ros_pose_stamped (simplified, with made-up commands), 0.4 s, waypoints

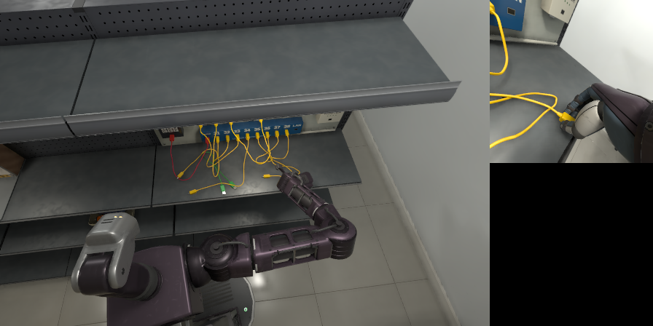R 320 -547 1064, 20 -5 -98, 11 -99 7, 9, tips 13 26 104, 18 47 106, 3 49 105, -11 45 102, -23 43 92. Base. Camera -48 -202 2001, 48 -13 -87, -28 -96 -1
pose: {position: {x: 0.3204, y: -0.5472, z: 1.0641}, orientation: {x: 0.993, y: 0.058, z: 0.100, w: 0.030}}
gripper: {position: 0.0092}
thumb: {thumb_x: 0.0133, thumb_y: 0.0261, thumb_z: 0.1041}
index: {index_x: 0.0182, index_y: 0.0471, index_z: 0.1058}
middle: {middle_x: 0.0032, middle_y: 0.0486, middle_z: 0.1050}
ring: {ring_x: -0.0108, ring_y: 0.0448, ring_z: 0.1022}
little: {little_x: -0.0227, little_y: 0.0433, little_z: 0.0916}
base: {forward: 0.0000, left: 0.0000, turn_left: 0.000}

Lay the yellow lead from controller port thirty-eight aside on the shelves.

pose: {position: {x: 0.3201, y: -0.5468, z: 1.0580}, orientation: {x: 0.993, y: 0.060, z: 0.096, w: 0.029}}
gripper: {position: 0.0073}
thumb: {thumb_x: 0.0135, thumb_y: 0.0249, thumb_z: 0.1041}
index: {index_x: 0.0182, index_y: 0.0482, index_z: 0.1059}
middle: {middle_x: 0.0032, middle_y: 0.0493, middle_z: 0.1047}
ring: {ring_x: -0.0107, ring_y: 0.0455, ring_z: 0.1018}
little: {little_x: -0.0228, little_y: 0.0440, little_z: 0.0915}
base: {forward: 0.0001, left: 0.0003, turn_left: 0.000}
